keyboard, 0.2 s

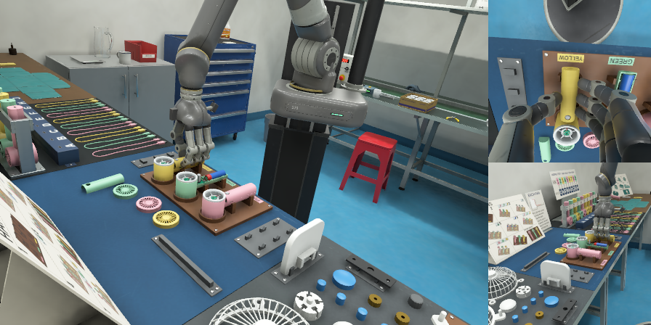R -113 438 948, 1 100 -1, 71 -1 -71, 24, tips 0 -25 175, 30 22 178, 0 22 178, -30 22 178. Base. Camera 502, 5 42 91, 99 -12 0

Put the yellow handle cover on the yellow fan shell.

> f8 x15
